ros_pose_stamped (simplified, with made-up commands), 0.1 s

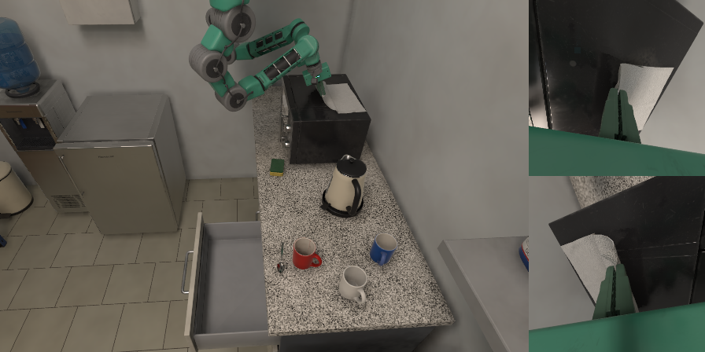R 388 -75 1236, 39 0 -92, -92 0 -39, 2. L 376 118 1235, 39 0 -92, 92 0 39, 1. Base. Camera 29 -1355 1953, 5 73 -69, 100 -6 1
right_pose: {position: {x: 0.3880, y: -0.0754, z: 1.2362}, orientation: {x: -0.694, y: 0.692, z: -0.142, w: 0.140}}
right_gripper: {position: 0.0020}
left_pose: {position: {x: 0.3756, y: 0.1182, z: 1.2346}, orientation: {x: 0.693, y: 0.694, z: 0.141, w: 0.138}}
left_gripper: {position: 0.0015}
base: {forward: 0.0000, left: 0.0000, turn_left: 0.000}

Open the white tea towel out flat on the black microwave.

right_pose: {position: {x: 0.3619, y: -0.0759, z: 1.2172}, orientation: {x: -0.683, y: 0.683, z: -0.183, w: 0.184}}
right_gripper: {position: 0.0000}
left_pose: {position: {x: 0.3482, y: 0.1173, z: 1.2168}, orientation: {x: 0.682, y: 0.684, z: 0.185, w: 0.182}}
left_gripper: {position: 0.0000}
